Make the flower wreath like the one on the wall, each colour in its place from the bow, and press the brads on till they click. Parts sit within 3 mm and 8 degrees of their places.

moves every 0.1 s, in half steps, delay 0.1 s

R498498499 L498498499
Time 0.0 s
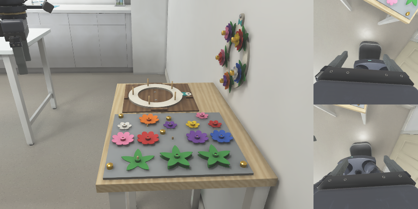C528 R413545347500600500536500407110e371520290 L407563414500600500536500407110e331521423

B502501500
B507505500
B515510500
B524514500
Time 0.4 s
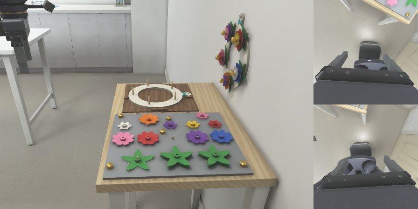C528 R414545349500600500536500407110e372520291 L408563415500600500536500407110e332521424

L500502504 B531518500
B538523500
B543527501
B549531501
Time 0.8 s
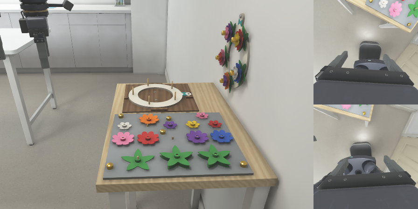C528 R424545361500600500536500407110e380520303 L418563428500600500536500407110e341521435

B554533501
B558535500
B559536500
B561537500
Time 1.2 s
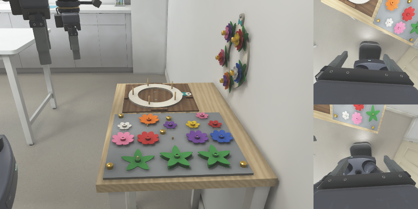C528 R440545384500600500536500407110e396520323 L435563450500600500536500407110e357521456

B562538501
B561538501
B558536501
B558535500
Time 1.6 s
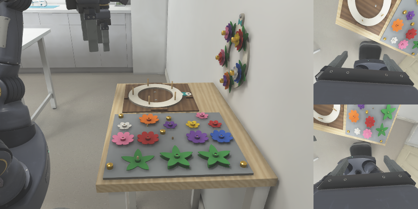C528 R459545408500600500536500407110e415520348 L453563474500600500536500407110e375521480

B553533500
B550531500
B544527501
B538523501
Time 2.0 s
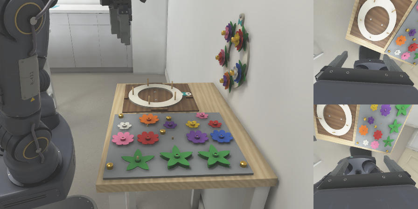C528 R474545429500600500536500407110e431520369 L468563495500600500536500407110e391521501

B531519500
B524515500
B517510500
B508505500
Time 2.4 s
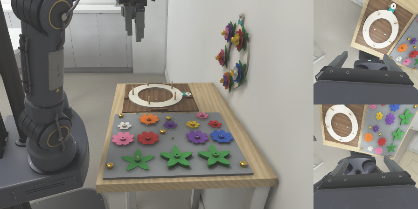C528 R483545440500600500536500407110e441520382 L477563506500600500536500407110e400521514

R497500497
hold
hold
hold
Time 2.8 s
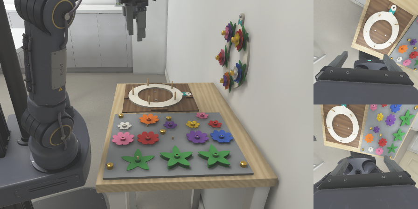C528 R483545441500600500536500407110e442520383 L478563507500600500536500407110e402521516

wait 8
R496498498
hold
hold
hold
hold
hold
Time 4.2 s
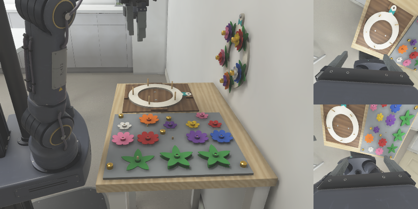C528 R484545441500600500536500407110e442520383 L478563507500600500536500407110e402521516

hold
R504502486500502500460 L483498508
R513506471500504500460 L466498518
R522518451500506500460 L443498530
R530530437500506500500 L425500537
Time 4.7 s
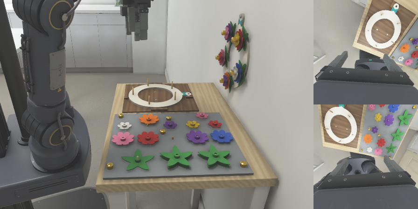C528 R486546437500600500535500406103e441520382 L474563510500600500536500407110e399521517

R537540427500508500460 L410498545
R541546422500510500460 L403498551
R541554422500510500460 L400498554
R538558425499510497461 L400500552
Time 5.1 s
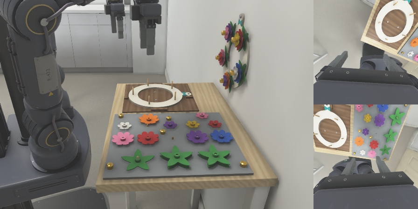C528 R494556422499600500529501404055e437520375 L455563520500600500536500407110e381520519

R536562428499510497500 L409498547
R535564430500510500500 L423498540
R534568432500510500500 L444498528
R534572434500510500500 L463500519
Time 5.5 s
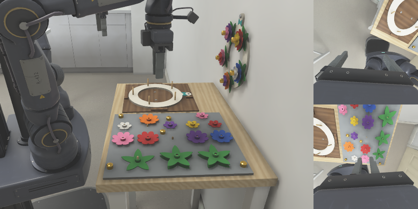C528 R502569406499600500521500402023e433521372 L437563530500600500536500407110e364523518

R532576438499510497500 L481500509
R530580441499510497500
R529582445500510500500
R526584450500510500500
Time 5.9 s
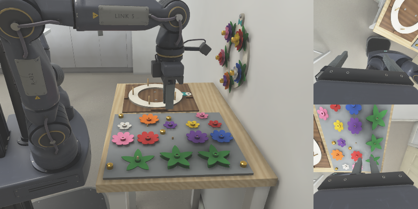C528 R508586394500600500514500401023e433521371 L434563531500600500536500407110e360524517

R524586456500510500500
R519584462499510497500
R512568473499508497500
R505550483500506500500
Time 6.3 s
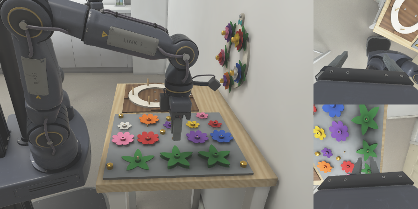C528 R513604385500600500507500400023e439521374 L434563531500600500536500407110e360524517

R502534490 L497498501
R502522496
R500508500
hold
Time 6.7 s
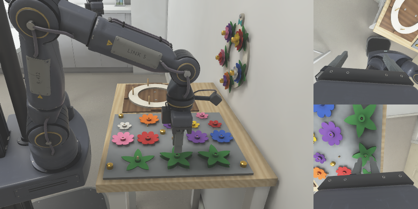C528 R514611383499600500505500400023e442522375 L434563532500600500536500407110e360524517

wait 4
R498500499 L496498498
hold
hold
hold
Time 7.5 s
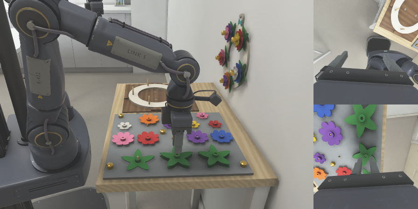C528 R514611383500600500505500400023e443522375 L434563531500600500536500407110e360524517

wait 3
R500514500
R500530500
R500536500
R500526500
R498514499
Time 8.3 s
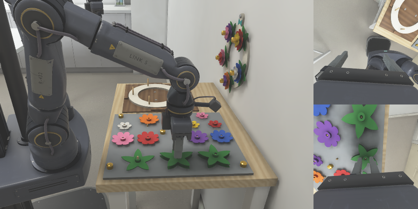C528 R514616383499600500505500400023e445522375 L434563531500600500536500407110e360524517

hold
hold
R498498499500500500493
hold
hold
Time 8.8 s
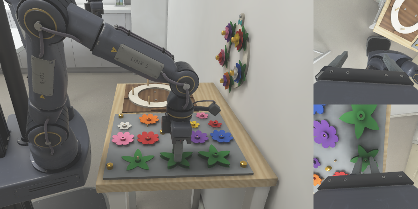C528 R514618383499600500505500400023e446522376 L434563531500600500536500407110e360524517

hold
hold
hold
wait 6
R498490499
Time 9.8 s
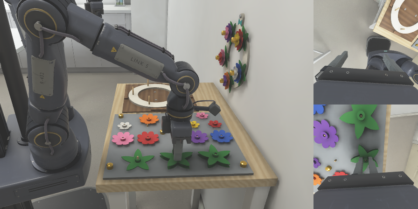C528 R514618383499600500505500400016e446522376 L434563531500600500536500407110e360524517

R498480499
R498470499
R498466505
R494470524
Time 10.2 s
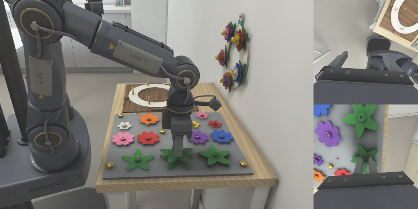C528 R514613383499600500505500400016e444522375 L434563531500600500536500407110e360524517

R490478548
R484484576
R479486596
R478488604
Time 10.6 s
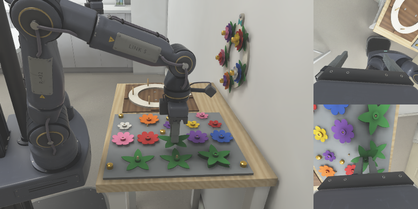C528 R512609395500600500505500400016e442522375 L434563531500600500536500407110e360524517

R478492604
R478494604
R477494606
R478494604
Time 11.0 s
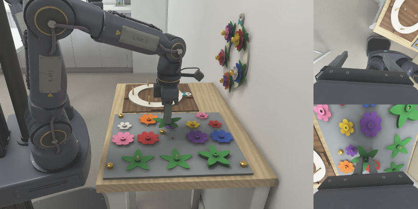C528 R508607417500600500505500400016e445521379 L434563531500600500536500407110e360524517

R477494606
R478496604e522500549
R477496606
R479498602501500498500
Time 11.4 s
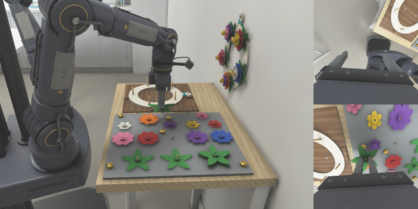C528 R504607440499600500505500400016e450521388 L434563531500600500536500407110e360524517

R479498602
R477498606
R478498604
R478498604
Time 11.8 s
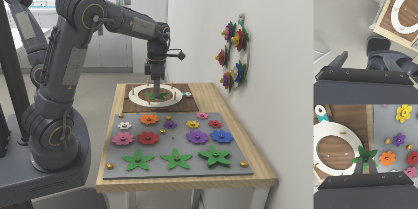C528 R500606462500600500505500400016e455523400 L434563532500600500536500407110e360524517

R479500602
R479500602
R478500604
R477500606
